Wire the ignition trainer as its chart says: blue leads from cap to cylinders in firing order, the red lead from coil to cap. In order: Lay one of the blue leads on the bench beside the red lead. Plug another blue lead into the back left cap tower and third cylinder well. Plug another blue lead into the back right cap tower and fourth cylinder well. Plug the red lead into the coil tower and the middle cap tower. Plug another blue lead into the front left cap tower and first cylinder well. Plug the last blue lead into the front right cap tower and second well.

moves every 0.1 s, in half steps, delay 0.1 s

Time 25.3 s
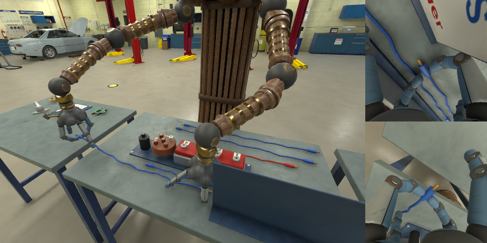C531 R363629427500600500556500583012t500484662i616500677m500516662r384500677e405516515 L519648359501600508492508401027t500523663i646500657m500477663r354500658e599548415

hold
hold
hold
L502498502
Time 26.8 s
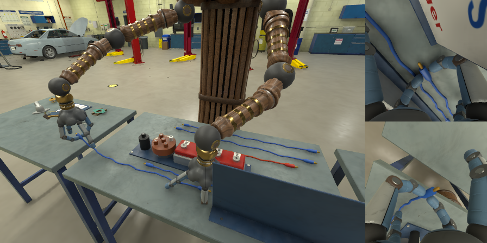C531 R363629427500600500556500583011t500485661i616500677m500515661r384500677e405516515 L519649359501600508492508401024t500521663i646500657m500478663r354500658e598548415

L502500502t500495500m500505500
Lt500495500m500505500
Rm501494497 Lt500495500m500505500
Lt500498499m500504498
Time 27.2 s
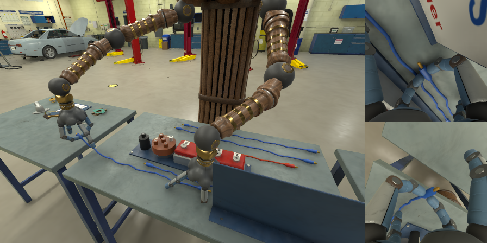C531 R363629427500600500556500583011t500485661i616500677m500515661r384500677e405516515 L519649359501600509492509401014t500516663i646500657m500482664r354500658e598548415

Lt500496497i497500503m500508495r503500503
Lt500494495i492500507m500511493r508500507
R504506502e510506480 L502496502i491500508r509500508
R504520502e514514474 L502488502i491500507r509500507
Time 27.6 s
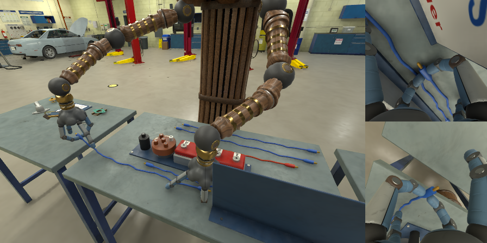C531 R363629427500600500556500583010t500485661i616500677m501515662r384500677e405516515 L519649359501600509492509401012t500515663i642500661m500483663r358500661e597548415

R504538502e523530470 L504476502i491500507r509500507
R504550500e531542465 L506462502i492500505r508500505
R514514502e512516486 L512434502i492500505r508500505
R526448506e480470524 L522402504
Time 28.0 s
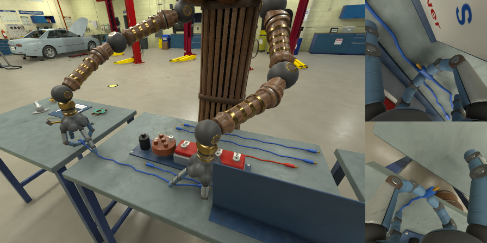C531 R363638427501600500556500583010t500485661i616500677m501515662r384500677e408521511 L519642359501600508492508401010t500514663i631500670m500484663r369500670e600547414

R540402513e463438549 L540384507500502500500i493500504r507500504
R556390519e463430547 L558386509500504500500i493500504r507500504
R580408522e473440547 L582412512500508500500
R604440524e481460540 L606446514500510500500i495500502r505500502
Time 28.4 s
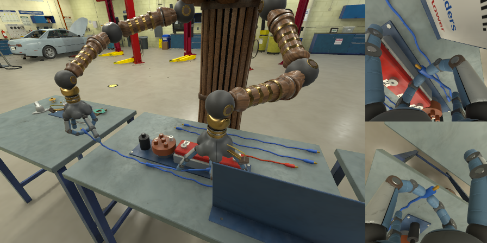C531 R372619430499600499556501583010t500485661i616500677m501515662r384500677e400509522 L528619360500600506490506401010t500514662i623500674m500485663r377500674e616544411

R620470526e487474530 L618474514500510500500
R625488528e494488522 L618492514500510500500i497500501r503500501e596510522
R625496530e498498512 L616498514500508498500i496500502r504500502
R625498532e500502504 L616500516500508498500
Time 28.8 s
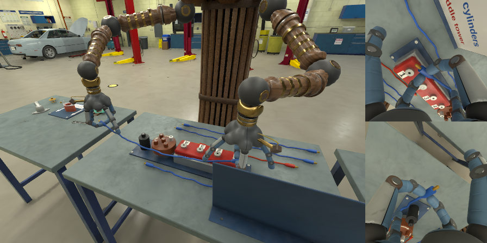C531 R398614435499600499556501583010t500485661i616500677m501515662r384500677e397501532 L553614363500600504482504402010t500514662i619500676m500485663r381500676e639546415

R627500532e500502500 L616500516500510500500
R627498532e502506492 L616500516500510500500
R627496530e504508484 L616500516498510500500
R627498530e506514478 L614500514498510500500
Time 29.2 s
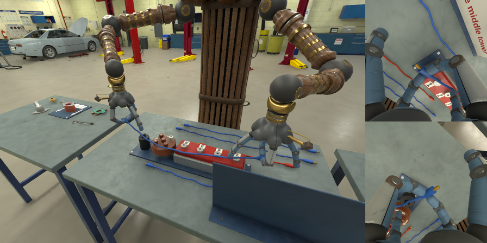C531 R425613442499600499556501583010t500485661i616500677m500515662r384500677e396500534 L578614366500600503475503403010t500514662i616500677m500485663r384500677e660548425

R625500530e509520472 L614500514500508498500
R623500528e511522466 L614498516500508498500
R621512528502502498500e515532458 L614510516498510500500
R617528530 L614528516498510500500
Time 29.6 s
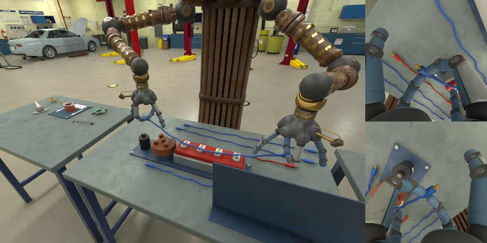C531 R453614448500600499556501583010t500485662i616500677m501515662r384500677e398503529 L603614369500600501468501405010t500514662i616500677m500485663r384500677e678548437

R600556526t500504498m500494496 L598558514500508500500
R576588517 L574586511500506500500
R550604513 L548602509
R530602511 L528600507498502498500
